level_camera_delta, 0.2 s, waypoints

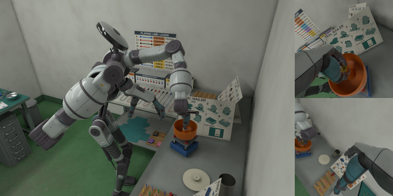R -27 553 789, 1 100 0, 99 -1 -11, 119, tips 21 -14 152, 30 130 154, 6 130 155. L 237 909 1164, 1 100 -2, -28 -2 -96, 23, tips 21 -35 153, 33 -79 154, 9 -79 154. Base. Camera 1127, -2 51 86, 100 3 0

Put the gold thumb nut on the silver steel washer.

R499500500500500501500t500500500i500500500m500500500 L499505500500500500485t502482495i498511497m500506498 B500500500
